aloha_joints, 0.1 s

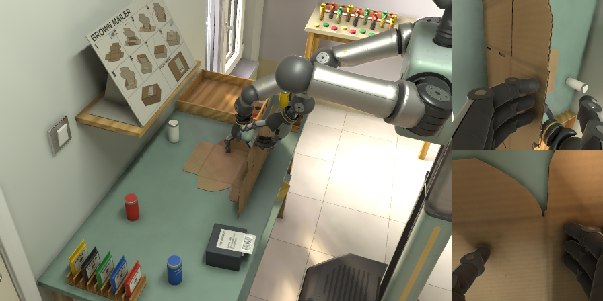R joints 72 -11 -136 23 -54 29 -40, 638 -71 819, -1 0 -100, -100 -1 1, 91, tips 0 -56 144, 23 53 146, 0 53 146, -23 53 146. L joints 103 16 -123 117 -63 -34 9, 532 73 1016, 55 0 -84, 84 0 55, 57, tips 0 75 146, 23 3 139, 0 1 141, -23 2 140. Torso joints 863. Base. Camera 242 1343 2023, 24 -74 -63, -94 -34 4
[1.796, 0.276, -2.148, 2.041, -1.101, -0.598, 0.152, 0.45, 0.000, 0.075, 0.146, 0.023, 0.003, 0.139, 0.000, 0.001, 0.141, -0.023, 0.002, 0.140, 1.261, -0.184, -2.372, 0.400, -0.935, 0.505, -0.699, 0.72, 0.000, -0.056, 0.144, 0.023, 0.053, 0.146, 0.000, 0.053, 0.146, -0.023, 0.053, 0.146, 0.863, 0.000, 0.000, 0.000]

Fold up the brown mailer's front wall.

[1.785, 0.235, -2.144, 2.144, -1.186, -0.617, 0.311, 0.45, 0.000, 0.074, 0.146, 0.023, -0.001, 0.141, 0.000, 0.000, 0.141, -0.023, 0.001, 0.140, 1.229, -0.201, -2.413, 0.361, -0.911, 0.537, -0.681, 0.61, 0.000, -0.044, 0.145, 0.023, 0.048, 0.147, 0.000, 0.047, 0.147, -0.023, 0.047, 0.147, 0.862, 0.000, 0.000, 0.000]
